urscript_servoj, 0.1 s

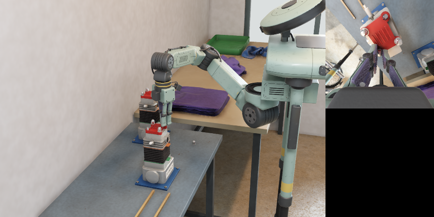R joints 44 114 -67 112 121 -100 25, 595 135 254, 0 0 -100, 78 -63 0, 11. Torso joints 603. Base. Camera 188 1638 992, 24 -88 -40, -97 -25 -3
servoj([0.7603, 1.9913, -1.1764, 1.9599, 2.1144, -1.7444, 0.4440])
rq_move(231)
set_torso([0.603])
set_base([0.000, 0.000, 0.0000])

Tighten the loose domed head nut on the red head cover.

servoj([0.7609, 2.0024, -1.1825, 1.9553, 2.1225, -1.7370, 0.9242])
rq_move(255)
set_base([0.000, 0.000, -0.0002])
